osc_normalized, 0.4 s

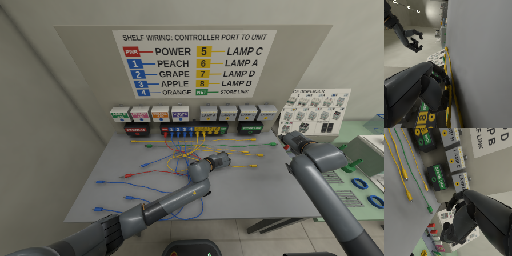R 480 -465 142, 26 -53 -81, 96 22 17, 16, tips 17 24 107, 26 68 109, 6 44 75, -13 41 67. L 516 -170 8, 75 -18 -64, 4 97 -23, 0, tips 14 -37 108, 25 -59 110, 6 -45 63, -14 -43 56. Base. Camera 132 -2 616, 71 -2 -70, -3 -100 0

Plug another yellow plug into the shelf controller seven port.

[0.000, 0.000, 0.000, 0.000, 0.000, 0.000, 0.67, 0.000, 0.000, 0.000, 0.000, 0.000, 0.000, 0.000, 0.000, 0.000, 0.000, 0.000, 0.000, 0.000, 0.000, 0.000, 0.000, 0.000, 0.000, 1.00, -0.030, 0.086, 0.062, 0.003, -0.075, 0.056, 0.000, 0.000, 0.000, 0.000, 0.000, 0.000, 0.000, 0.000, 0.000]
